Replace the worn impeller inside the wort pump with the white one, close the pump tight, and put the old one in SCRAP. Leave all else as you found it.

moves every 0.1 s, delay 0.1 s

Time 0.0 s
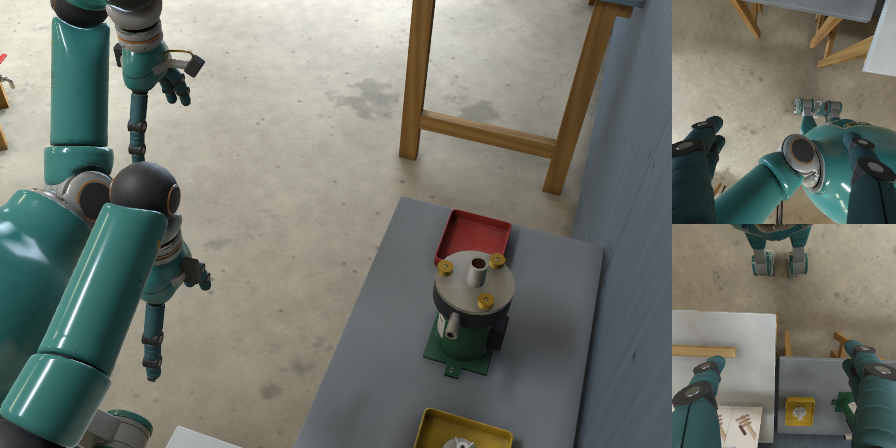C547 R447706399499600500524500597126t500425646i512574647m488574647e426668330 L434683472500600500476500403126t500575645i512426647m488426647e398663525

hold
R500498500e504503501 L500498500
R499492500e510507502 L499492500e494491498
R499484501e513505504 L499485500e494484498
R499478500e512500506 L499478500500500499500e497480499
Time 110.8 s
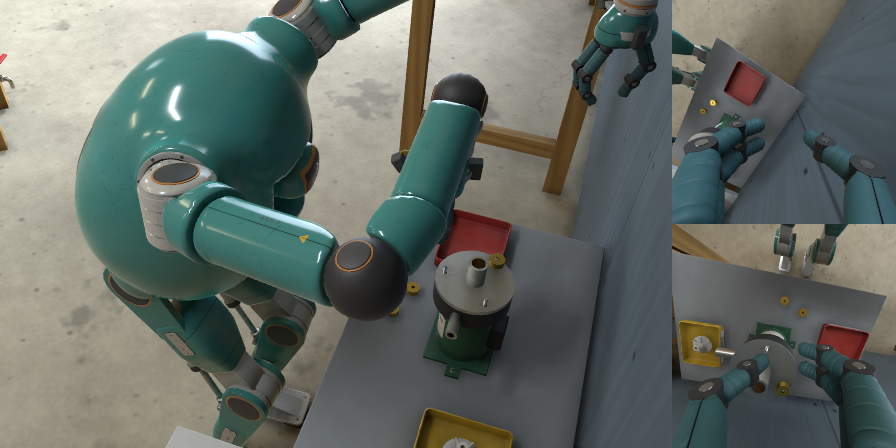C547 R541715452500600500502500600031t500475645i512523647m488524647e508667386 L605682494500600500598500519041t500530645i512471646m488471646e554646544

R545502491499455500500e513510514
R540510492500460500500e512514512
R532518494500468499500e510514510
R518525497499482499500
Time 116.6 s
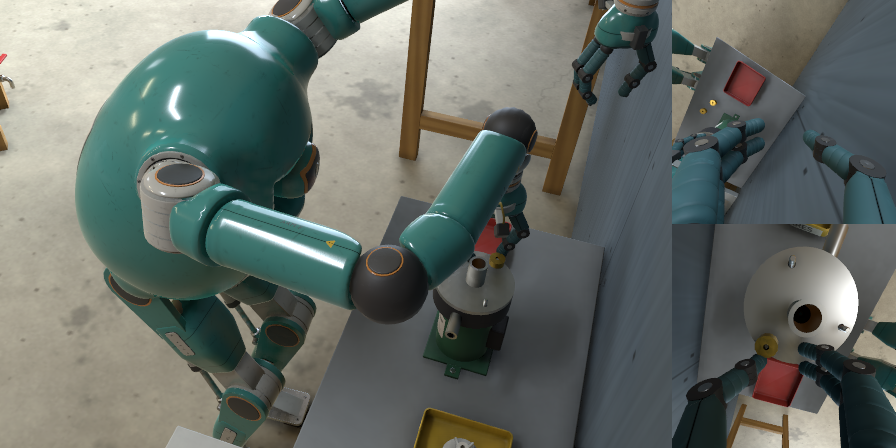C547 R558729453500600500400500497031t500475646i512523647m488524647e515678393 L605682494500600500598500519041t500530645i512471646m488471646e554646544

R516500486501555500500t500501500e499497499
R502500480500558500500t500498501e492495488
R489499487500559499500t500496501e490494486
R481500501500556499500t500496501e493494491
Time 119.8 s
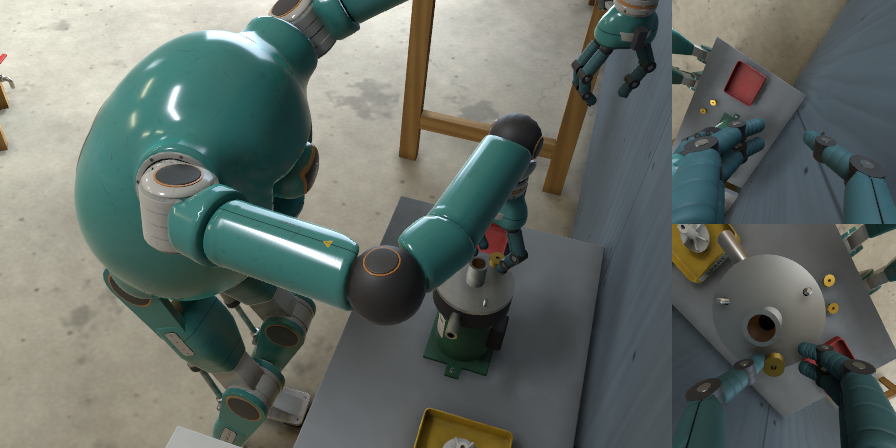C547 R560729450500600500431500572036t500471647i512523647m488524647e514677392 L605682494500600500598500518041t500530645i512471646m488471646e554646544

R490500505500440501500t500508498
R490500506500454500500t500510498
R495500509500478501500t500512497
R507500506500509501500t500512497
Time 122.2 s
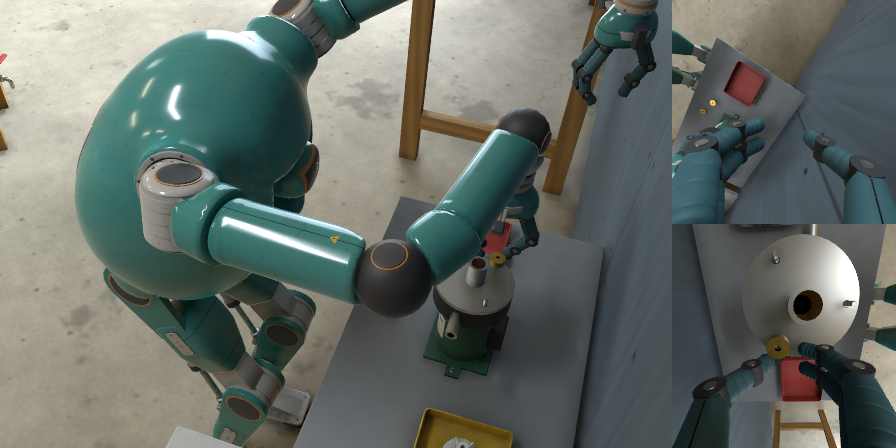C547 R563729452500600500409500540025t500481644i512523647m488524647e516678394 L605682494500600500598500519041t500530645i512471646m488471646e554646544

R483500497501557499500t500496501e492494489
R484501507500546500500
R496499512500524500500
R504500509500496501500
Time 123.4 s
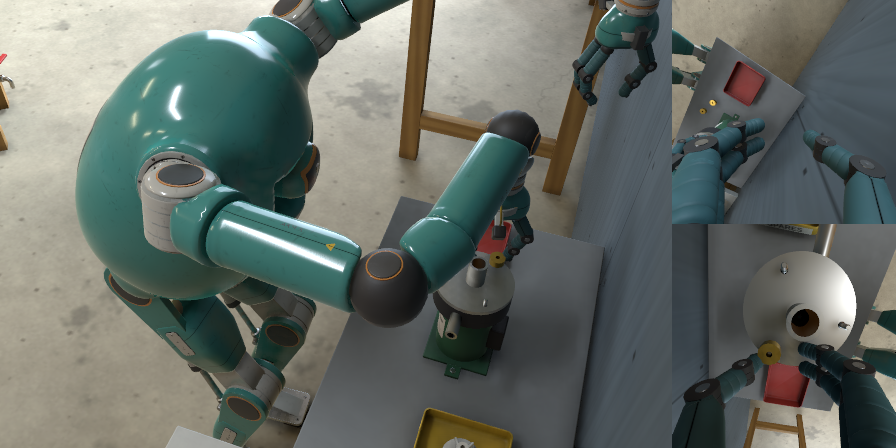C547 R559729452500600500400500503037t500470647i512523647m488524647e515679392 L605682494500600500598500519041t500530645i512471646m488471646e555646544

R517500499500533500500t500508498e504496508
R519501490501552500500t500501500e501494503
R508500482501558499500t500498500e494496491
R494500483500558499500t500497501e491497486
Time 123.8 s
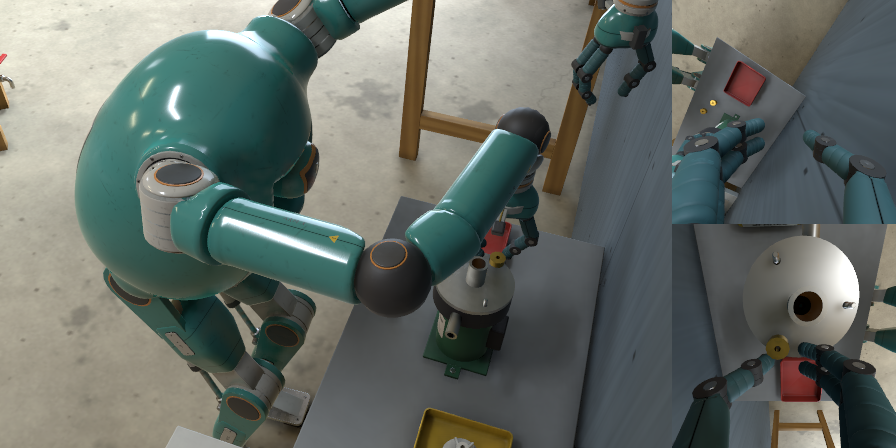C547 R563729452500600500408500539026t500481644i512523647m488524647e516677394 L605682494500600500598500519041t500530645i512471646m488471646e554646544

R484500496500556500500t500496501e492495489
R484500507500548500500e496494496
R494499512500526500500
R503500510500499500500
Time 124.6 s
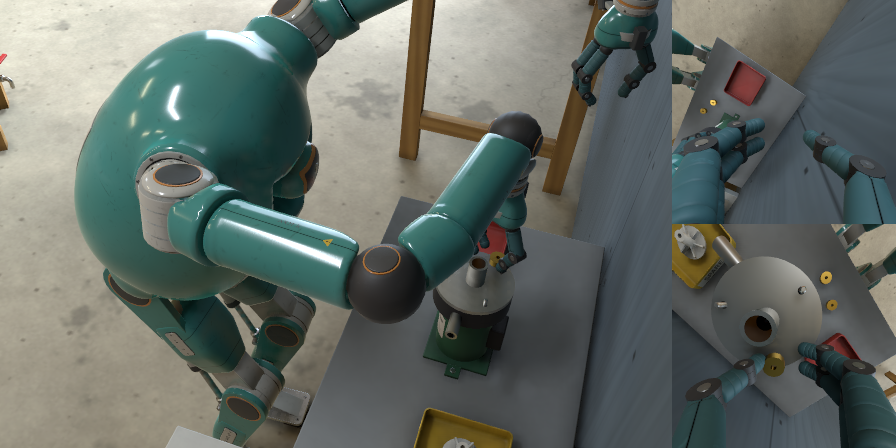C547 R560728450500600500436500577035t500471646i512523647m488524647e514677392 L605682494500600500598500519041t500530645i512471646m488471646e554646544

R492500505500439501500t500507498e499502498
R490500505500448501500t500509498e500503499
R493501509500471501500t500511497e502502503
R500501511500497500500t500512497
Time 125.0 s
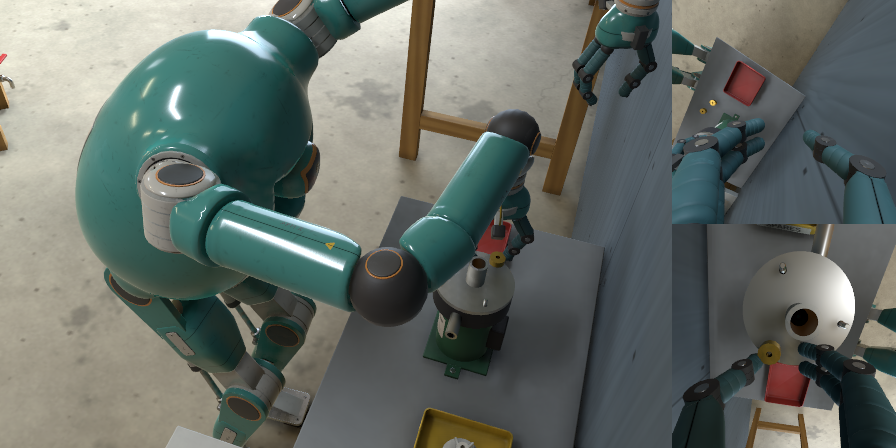C547 R559728451500600500400500504037t500469646i512523647m488524647e515678392 L605682494500600500598500519041t500530645i512471646m488471646e554646544

R510501507500524500500t500509498
R516502502501541500500t500500501
R516501496501546500500t500496502
R513500492500548499500t500495501e500495501
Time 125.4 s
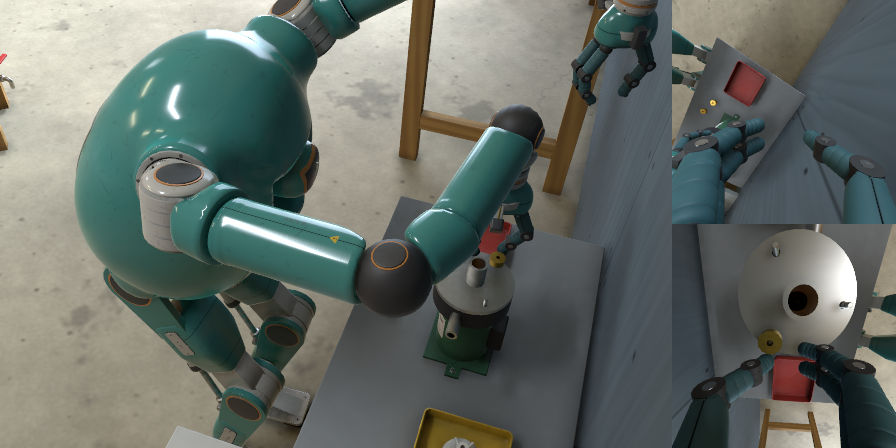C547 R562729454500600500404500530026t500480644i512523647m488524647e517678395 L605682494500600500598500519041t500530645i512471646m488471646e554645544

R507500489500548499500e498495497
R502499488500547500500e496496494
R498500489500547500500e495495493
R495501492500547500500
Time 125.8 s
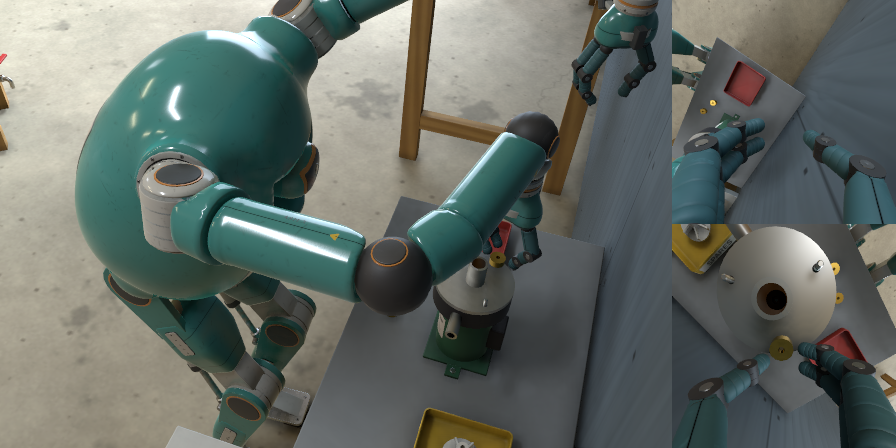C547 R566729450500600500448500585031t500476645i512523647m488524647e516677395 L605681494500600500598500519041t500530645i512471646m488471646e554646544

R493500497500548499500
R494500499500541499500
R496500500500522500500
hold
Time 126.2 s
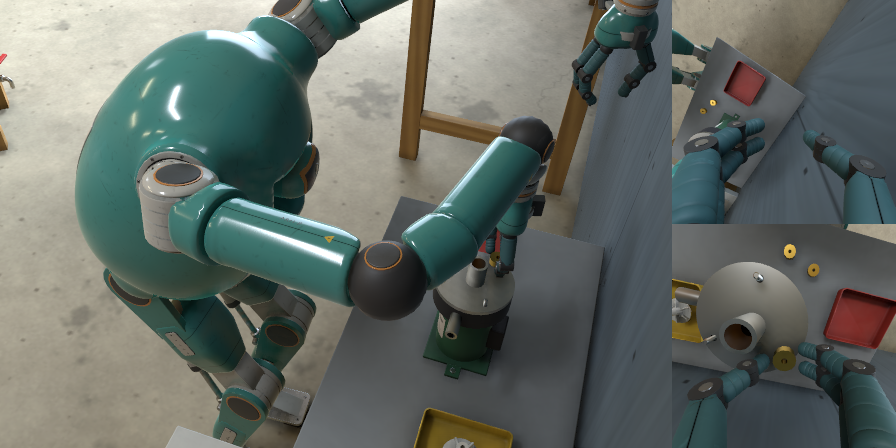C547 R563729448500600500512500599031t500475645i512523647m488524647e514676392 L605682494500600500598500519041t500530645i512471646m488471646e554646544

hold
Rt500502500i500497500m500498500
Rt500510500i500488500m500489500
R500500499t500511500m500488500
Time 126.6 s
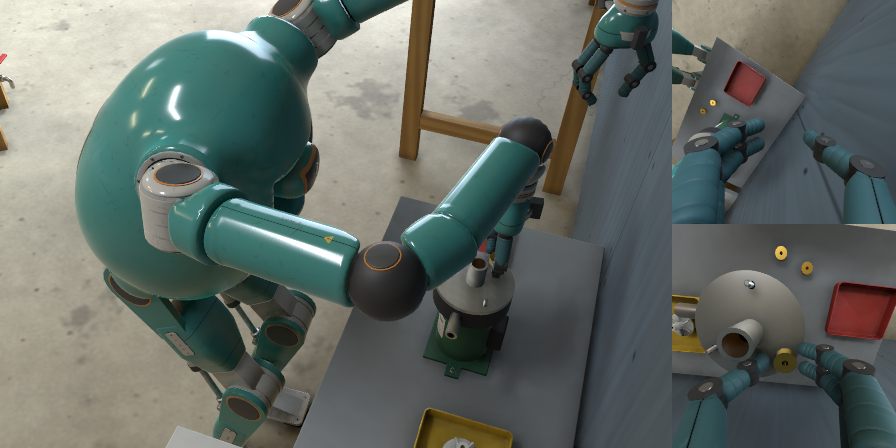C547 R563729448500600500518500598030t500476645i512523647m488523647e514676392 L605682494500600500598500519041t500530645i512471646m488471646e554646544

Rt500504499i500496499m500497499
Rt500510495i500492496m500492496
Rt500518491i500485493m500485493
Rt500521490i500483493m500482493
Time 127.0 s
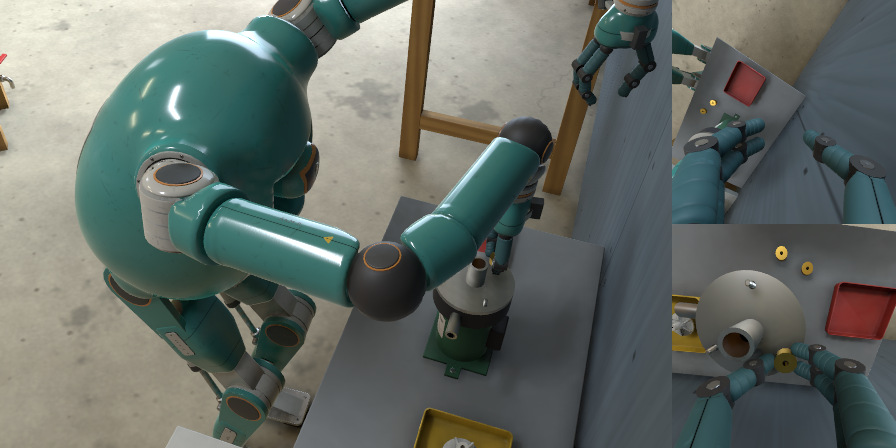C547 R563729448500600500518500598016t500483645i512515647m488517646e514676392 L605682494500600500598500519041t500530645i512471646m488471646e554646544

Ri500483493
R500500500500499500500
R500500500500483500500
R501500500500463500500e500500500
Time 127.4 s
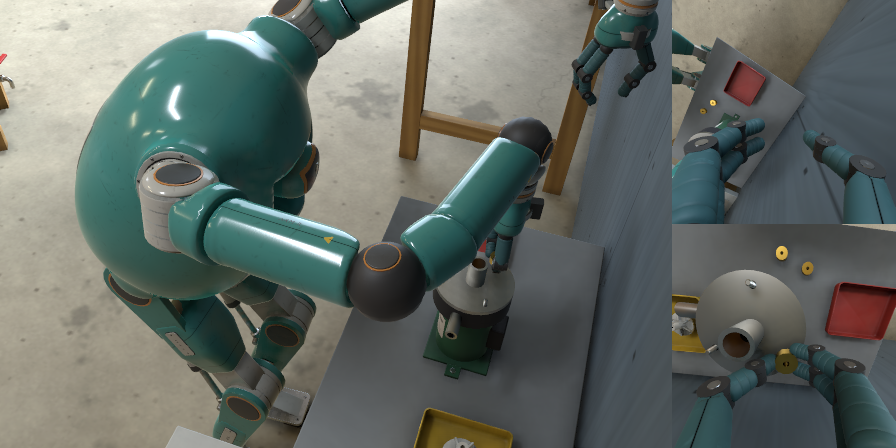C547 R563729448500600500517500598013t500485644i512514646m488515646e514676392 L605682494500600500598500519041t500530645i512471646m488471646e554646544

R501500500500452500500
R501499500500449500500
R501500501500449501500
R501500501500449501500e501503501
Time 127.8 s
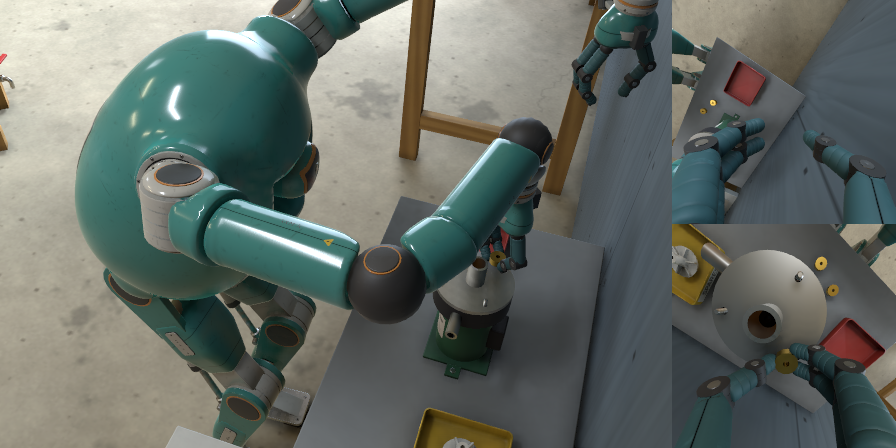C547 R563729448500600500455500589013t500485644i512514646m488515646e514677391 L605682494500600500598500519041t500530645i512471646m488471646e554646544

R500500501499449500500
R500499501499450500500
R500498501500465500500
R500496500500486500500
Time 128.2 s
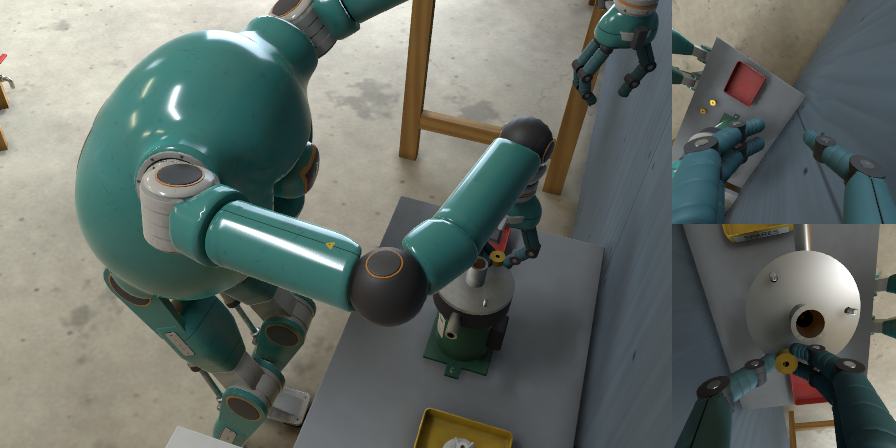C547 R563729448500600500406500533013t500484644i512514646m488515646e515679392 L605682494500600500598500519041t500530645i512471646m488471646e554646544

R500494500
R500494500
R500494500
R500494500
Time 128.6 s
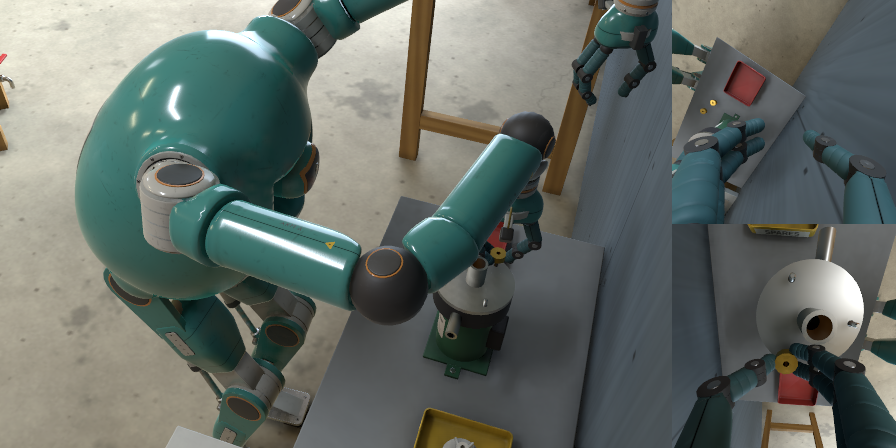C547 R563727448500600500402500521013t500485644i512514646m488515646e515678392 L605682494500600500598500519041t500530645i512471646m488471646e554646544

R500496500
hold
hold
R500491500e500492502
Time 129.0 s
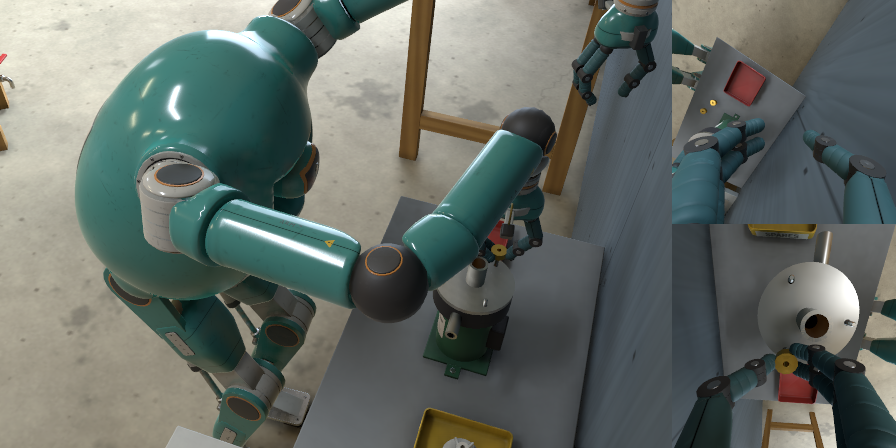C547 R563725448500600500402500521013t500485644i512514646m488515646e515677392 L605682494500600500598500519041t500530645i512471646m488471646e554646544

R498482500500501500500e498486501
R489476498500509500500
R477476495501518500500
R464484492501529500500
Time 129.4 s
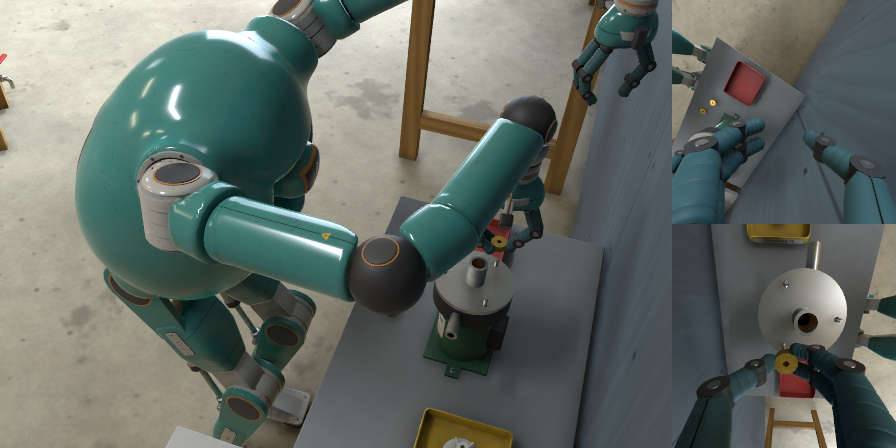C547 R561719448500600500404500527013t500485644i512514646m488515646e514673392 L605682494500600500598500519041t500530645i512471646m488471646e554646544

R453494491500538500500
R449500490500542500500e474490473
R449502490501543500500e471489473
R453507490501544501500e472492477
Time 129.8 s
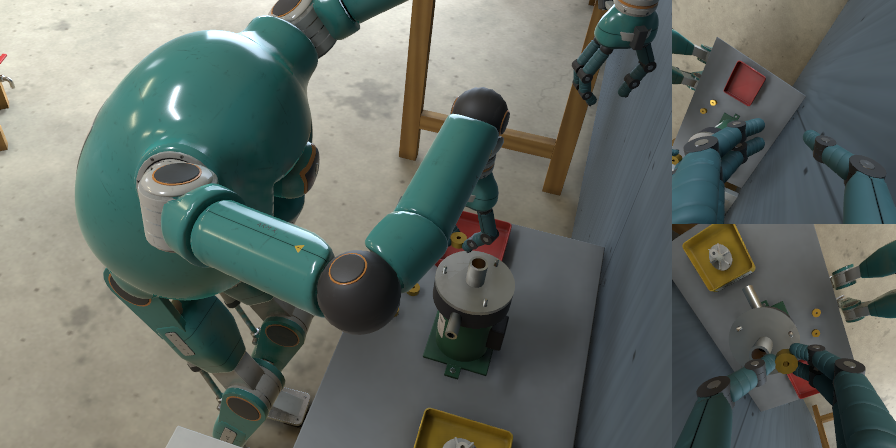C547 R543715444501600500430501571013t500485644i512514646m488515646e504668381 L605682494500600500598500519041t500530645i512471646m488471646e554646544

R459515492501541501500e476497480
R468529494500528501500e485507484
R477541495500513501500e490517488
R487548497e497522491
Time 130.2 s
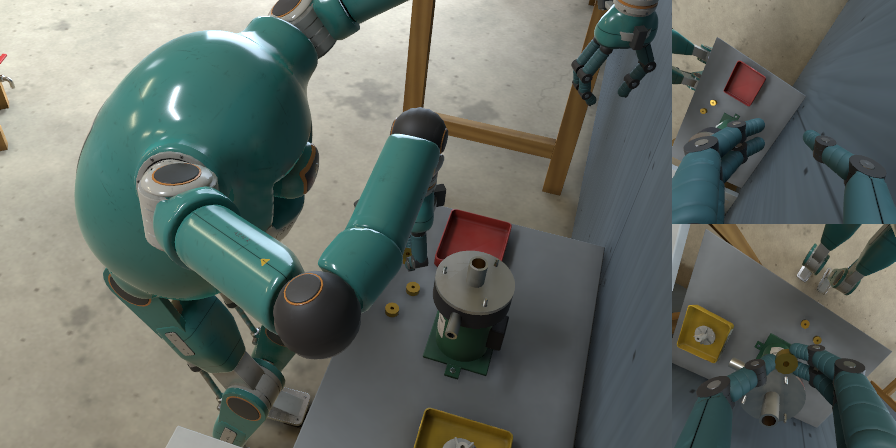C547 R525722440501600500478500598013t500485644i512514646m488515646e494668372 L605682494500600500598500519041t500530645i512471646m488471646e555646544

R495551499e504526497
R500553500500500500500e507529500
R500554500e507531501
R500551500
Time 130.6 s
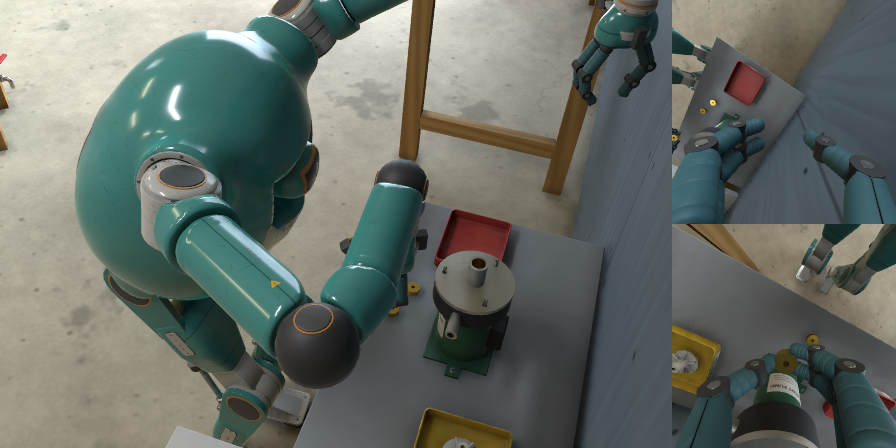C547 R521744439500600500482500598013t500485644i512514646m488515646e495679370 L605682494500600500598500519041t500530645i512471646m488471646e554646544

R500547500
R500535500
R500525500
R500518500
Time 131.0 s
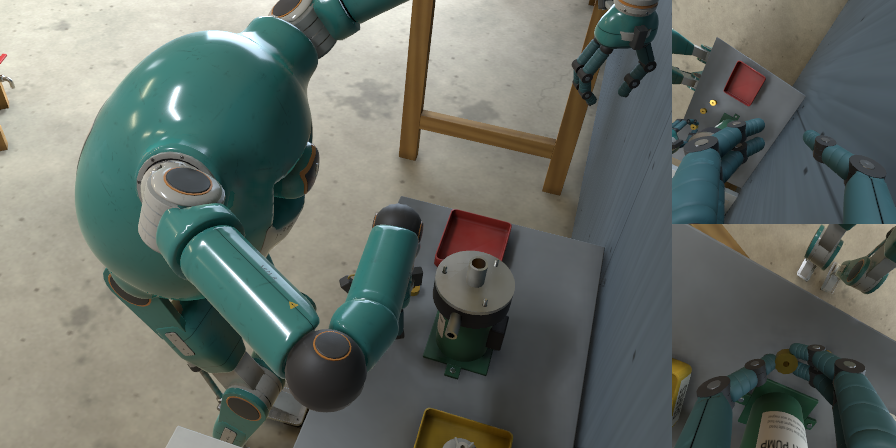C547 R521764440500600500482500598013t500485644i512514646m488515646e497691371 L605682494500600500598500519041t500530645i512471646m488471646e554646544

R500514500
R500507500
hold
hold
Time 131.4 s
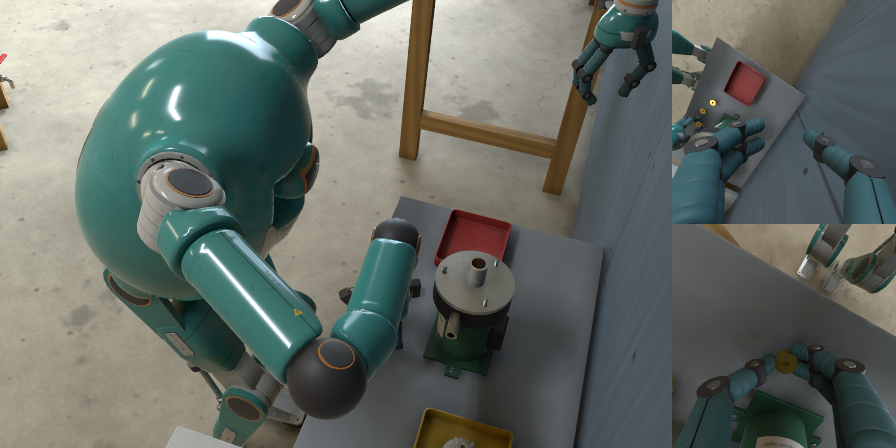C547 R521770440500600500482500598013t500485644i512514646m488515646e497695371 L605682494500600500598500519041t500530645i512471646m488471646e554646544

R500500499
R501502499
R500503500
R500504500
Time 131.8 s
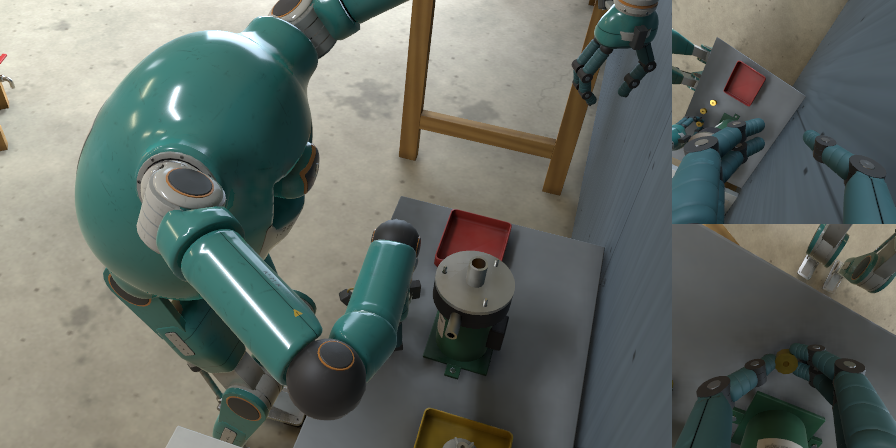C547 R521770439500600500482500598013t500485644i512514646m488515646e497695371 L605682494500600500598500519041t500530645i512471646m488471646e554646544

R500504500
R500505500
R500505500
R500500500
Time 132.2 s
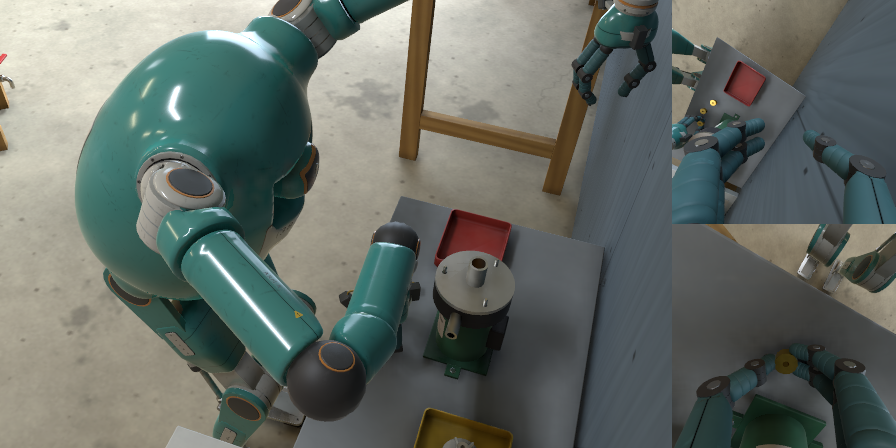C547 R521772440500600500482500598013t500484644i512514645m488515646e497696371 L605682494500600500598500519041t500530645i512471646m488471646e554646544

hold
R500500500
hold
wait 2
Rt500512495i500490496m500490496
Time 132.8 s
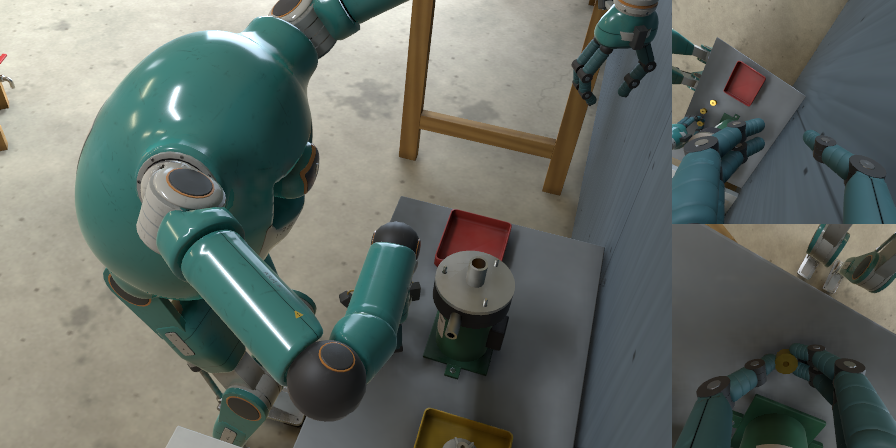C547 R521772440500600500482500598013t500484644i512514646m488515646e497696371 L605682494500600500598500519041t500530645i512471646m488471646e554646544

Rt500502499i500498499m500498499
Rt500499500i500501500m500501500
Rt500498500i500503500m500502500
R500499500t500497500i500504500m500503500
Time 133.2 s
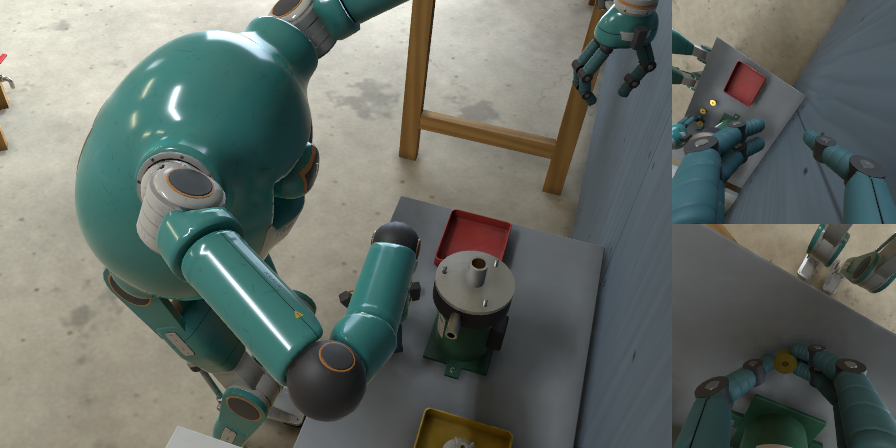C547 R521772440500600500482500598017t500482644i512515646m488517646e497696371 L605682494500600500598500519041t500530645i512471646m488471646e554646544

R500498501m500503500
R500494501
R500489500i500503500m500502500
R500484500t500499500i500503500m500502500
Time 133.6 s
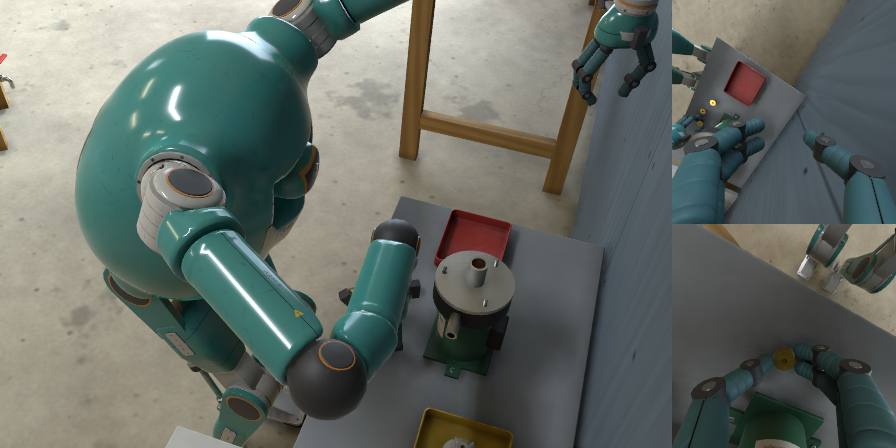C547 R521770440500600500482500598022t500480644i512518646m488520646e497695371 L605682494500600500598500519041t500530645i512471646m488471646e554646544

R500480500t500498501i500503501
R500469500
R501457501t500498501m500501501
R500451501
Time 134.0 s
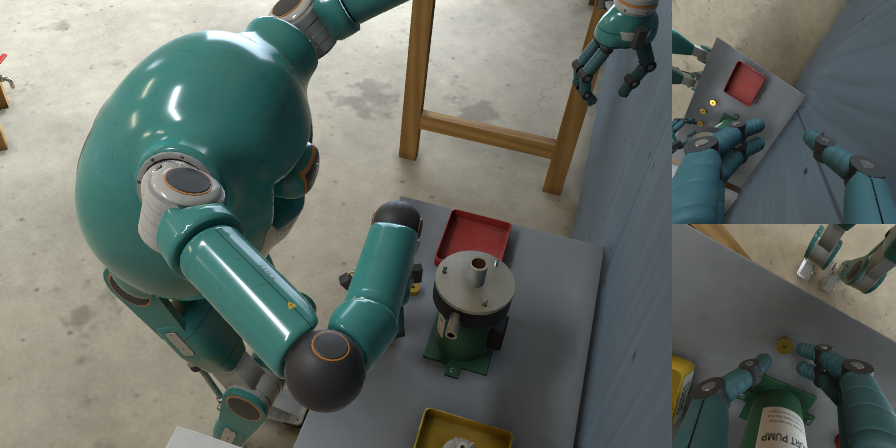C547 R521758440500600500482500598027t500478645i512522647m488521646e497690370 L605682494500600500598500519041t500530645i512471646m488471646e554646544

R500448500
R500447500e494467500
R500447500e494466503 L499501499
R501446499 L494503494
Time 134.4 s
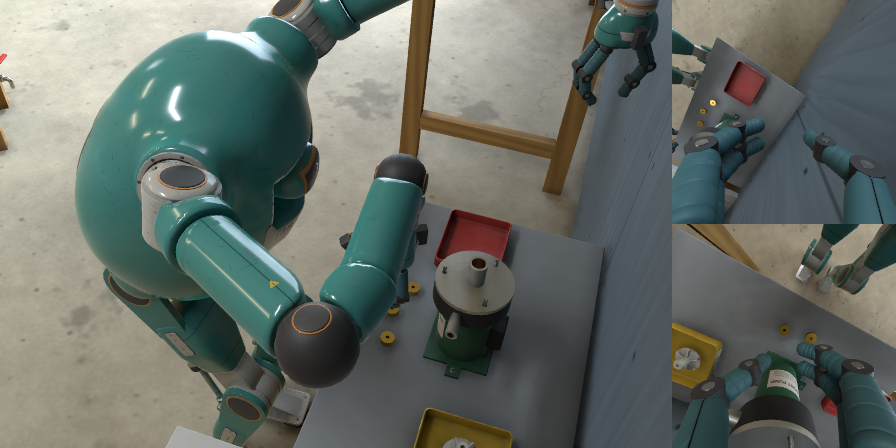C547 R521736440501600500482500598028t500477646i512522647m488522647e495676370 L605682494500600500598500519041t500530645i512471646m488471646e555646544

R501448496 L488507488
R503452486500503501500 L480513479
R506458474500506500500 L472517471
R509472462500511500500 L467519466
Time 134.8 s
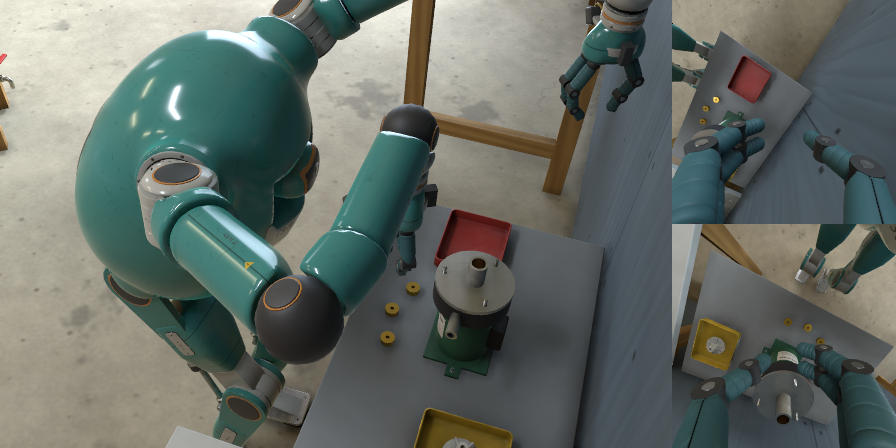C547 R522713436500600500485500599028t500477646i512522647m488522647e490665370 L599686487500600501598499519041t500530645i512471646m488471646e554646545

R512485453500515500500 L465521464
R513494449500516501500 L465521464
R513499448499515501500e473502487 L466521465
R513500448499515500500 L465521464
